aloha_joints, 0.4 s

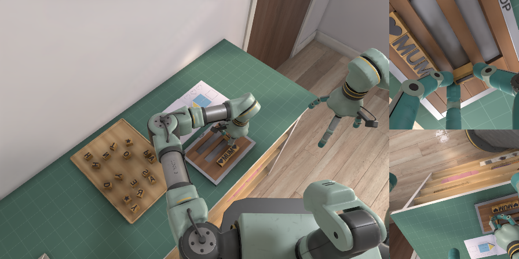R joints 111 40 -82 110 -115 131 116, 423 -181 306, 0 0 -100, 0 100 0, 142, tips 0 -82 147, 71 41 147, -71 41 147. L joints 81 22 -89 96 -141 113 85, 517 90 56, 8 9 -99, 67 74 12, 19, tips 0 34 146, 8 -5 147, -7 -5 147. Torso joints 380. Base. Camera -81 235 1046, 54 0 -84, 1 -100 1
[1.422, 0.391, -1.551, 1.677, -2.463, 1.966, 1.476, 0.13, 0.000, 0.034, 0.146, 0.008, -0.005, 0.147, -0.007, -0.005, 0.147, 1.939, 0.701, -1.431, 1.920, -2.000, 2.288, 2.030, 1.00, 0.000, -0.082, 0.147, 0.071, 0.041, 0.147, -0.071, 0.041, 0.147, 0.380, 0.000, 0.000, 0.000]

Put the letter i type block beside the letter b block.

[1.421, 0.397, -1.551, 1.682, -2.464, 1.965, 1.476, 0.03, 0.000, 0.027, 0.145, 0.004, 0.000, 0.145, -0.003, -0.001, 0.144, 1.939, 0.701, -1.431, 1.920, -2.000, 2.288, 2.030, 1.00, 0.000, -0.082, 0.147, 0.071, 0.041, 0.147, -0.071, 0.041, 0.147, 0.380, 0.000, 0.000, 0.000]
